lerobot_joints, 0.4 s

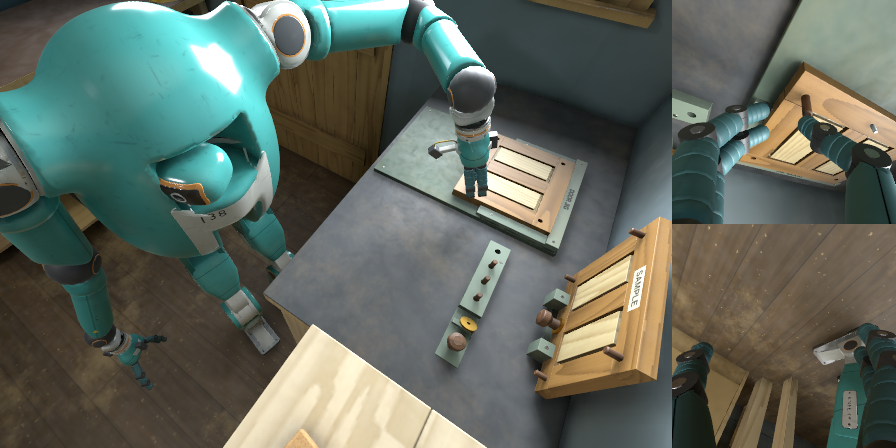R joints -9 7 41 29 -105 30 -72, -34 -403 358, 23 5 -97, -78 61 -16, 126, tips 0 -75 146, 12 74 147, -12 74 147. L joints 34 82 -20 120 64 -90 -12, 433 418 927, 28 21 -94, -59 81 0, 25, tips 0 21 145, 12 -21 147, -12 -21 147. Torso joints 470. Base. Camera 540 -124 1461, -39 39 -83, 72 70 -1
{"right_j1.pos": -9.1, "right_j2.pos": 6.6, "right_j3.pos": 41.3, "right_j4.pos": 29.5, "right_j5.pos": -105.5, "right_j6.pos": 30.4, "right_j7.pos": -72.2, "right_grip.pos": 100, "right_thumb_x.pos": 0.0, "right_thumb_y.pos": -74.9, "right_thumb_z.pos": 145.6, "right_index_x.pos": 11.5, "right_index_y.pos": 73.7, "right_index_z.pos": 146.7, "right_middle_x.pos": -11.5, "right_middle_y.pos": 73.6, "right_middle_z.pos": 146.7, "left_j1.pos": 33.9, "left_j2.pos": 81.6, "left_j3.pos": -20.1, "left_j4.pos": 119.6, "left_j5.pos": 64.4, "left_j6.pos": -90.1, "left_j7.pos": -12.3, "left_grip.pos": 20, "left_thumb_x.pos": 0.0, "left_thumb_y.pos": 21.3, "left_thumb_z.pos": 144.9, "left_index_x.pos": 11.5, "left_index_y.pos": -21.0, "left_index_z.pos": 146.9, "left_middle_x.pos": -11.5, "left_middle_y.pos": -20.9, "left_middle_z.pos": 146.8, "t1.pos": 470.1, "forward.pos": 0.0, "left.pos": 0.0, "turn_left.pos": 0.0}

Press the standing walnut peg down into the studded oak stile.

{"right_j1.pos": -9.2, "right_j2.pos": 6.5, "right_j3.pos": 41.2, "right_j4.pos": 29.9, "right_j5.pos": -105.7, "right_j6.pos": 30.4, "right_j7.pos": -71.8, "right_grip.pos": 100, "right_thumb_x.pos": 0.0, "right_thumb_y.pos": -74.9, "right_thumb_z.pos": 145.6, "right_index_x.pos": 11.5, "right_index_y.pos": 73.6, "right_index_z.pos": 146.8, "right_middle_x.pos": -11.5, "right_middle_y.pos": 73.6, "right_middle_z.pos": 146.8, "left_j1.pos": 32.6, "left_j2.pos": 81.1, "left_j3.pos": -20.7, "left_j4.pos": 119.4, "left_j5.pos": 63.1, "left_j6.pos": -88.7, "left_j7.pos": -12.3, "left_grip.pos": 21, "left_thumb_x.pos": 0.0, "left_thumb_y.pos": 21.8, "left_thumb_z.pos": 145.2, "left_index_x.pos": 11.5, "left_index_y.pos": -21.6, "left_index_z.pos": 146.9, "left_middle_x.pos": -11.5, "left_middle_y.pos": -21.1, "left_middle_z.pos": 146.9, "t1.pos": 469.7, "forward.pos": -0.1, "left.pos": 0.0, "turn_left.pos": 0.0}
